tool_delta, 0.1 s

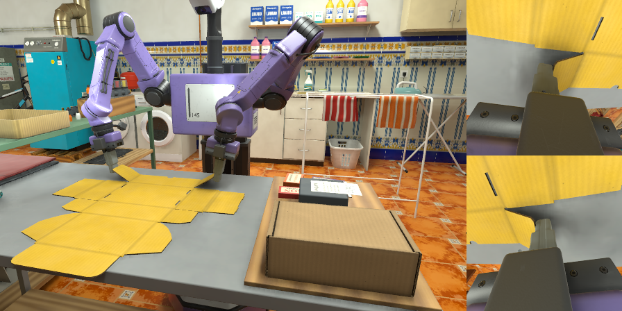R -410 329 1014, 18 98 -4, -96 18 23, 0. L -50 329 926, -18 98 4, -95 -19 23, 0. Base. Camera 1166, 0 27 96, 100 0 0

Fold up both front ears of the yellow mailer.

R500463479508500500501 L500537479492500500500 B500500500
